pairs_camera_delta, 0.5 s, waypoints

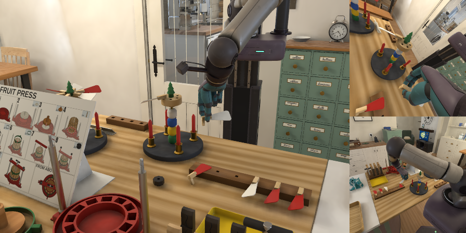R 98 0 994, 3 95 31, -15 -30 94, 8, tips 15 37 123, 23 59 124, 6 60 124, -10 42 56, -22 42 51. Base. Camera 537, -3 -93 -36

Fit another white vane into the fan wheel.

position x=-40 y=-61 z=+40 rotation rx=+0.8 ry=+33.8 rz=+13.1 grip=-8 thumb thumb_x=+1 thumb_y=+12 thumb_z=-4 index index_x=-1 index_y=-5 index_z=-2 middle middle_x=+0 middle_y=-5 middle_z=-2 ring ring_x=-1 ring_y=+0 ring_z=+1 little little_x=+0 little_y=+0 little_z=+0 | base forward=+0 left=-1 turn_left=+0.0
